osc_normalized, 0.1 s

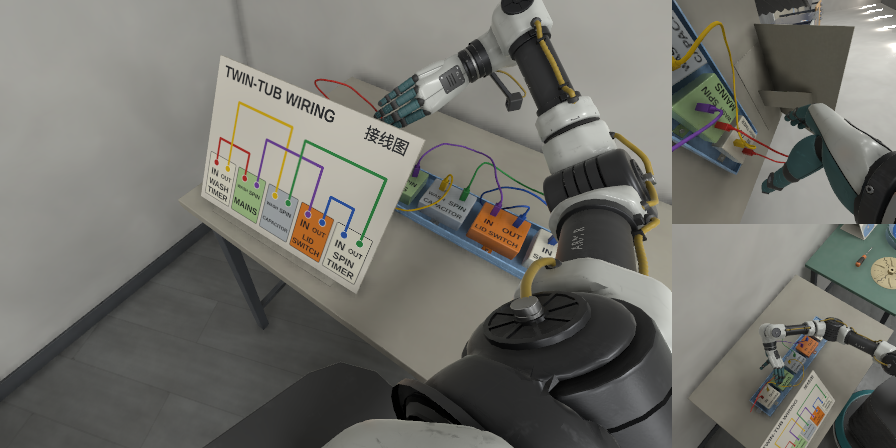R 479 -497 171, 67 22 -71, -30 95 1, 96, tips 15 -12 123, 21 106 124, 4 106 125, -12 107 122, -29 104 102. Base. Camera 83 -50 557, 48 -36 -80, -56 -83 3

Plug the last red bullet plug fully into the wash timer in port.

[-0.075, -0.023, 0.069, -0.021, 0.077, -0.039, -0.99, 0.000, 0.000, 0.000, 0.000, 0.000, 0.000, 0.000, 0.000, 0.000, 0.000, 0.000, 0.000, 0.000, 0.000, 0.000, 0.000, 0.000, 0.000]
